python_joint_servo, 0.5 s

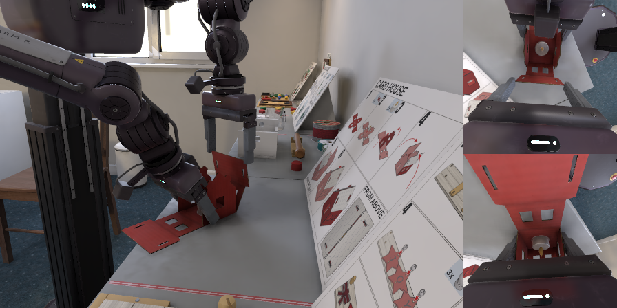R joints 58 43 -93 96 -40 -8 52, 446 -52 16, 10 50 -86, -98 20 0, 81. L joints 95 13 -114 91 -68 4 66, 463 32 118, 1 3 -100, -98 20 -1, 102. Torso joints 791. Base. Camera 838 -504 310, -54 79 -29, 82 57 1
right.servo_j([1.017, 0.749, -1.620, 1.674, -0.703, -0.134, 0.906])
right.gripper.move(0.081)
left.servo_j([1.666, 0.229, -1.988, 1.591, -1.194, 0.064, 1.157])
left.gripper.move(0.102)
torso.move(0.791)
base.move(0.000, 0.000, 0.000)

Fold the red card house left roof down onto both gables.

right.servo_j([1.014, 0.747, -1.619, 1.672, -0.699, -0.137, 0.911])
right.gripper.move(0.091)
left.servo_j([1.627, 0.254, -1.956, 1.597, -1.090, 0.085, 1.146])
left.gripper.move(0.100)
torso.move(0.793)
